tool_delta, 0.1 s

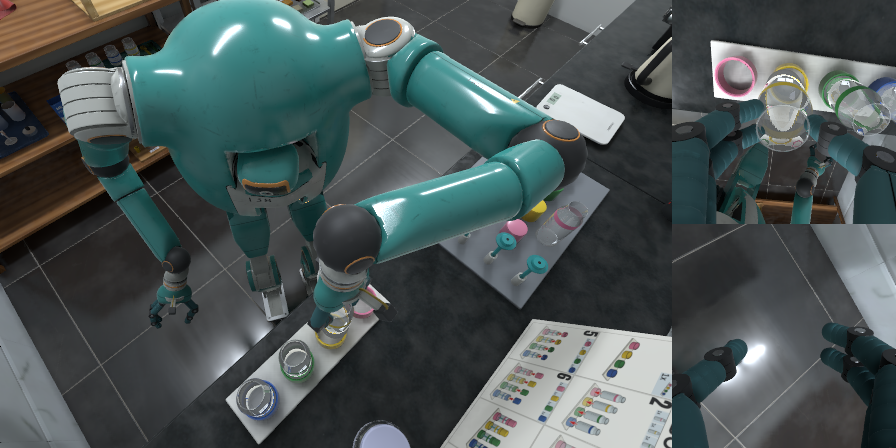R -458 1071 293, -24 86 -45, -92 -34 -17, 61, tips 0 -39 145, 12 39 146, -12 39 146. L 20 561 179, -1 100 1, -65 0 -76, 32, tips 0 26 145, 12 -24 147, -12 -24 147. Base. Camera 1536, 3 86 51, 100 -3 0

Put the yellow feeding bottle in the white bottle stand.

R500500500500500500499t500500500i500500500m500500500 L497509504499500500485t500487496i500511497m500511497 B500500500
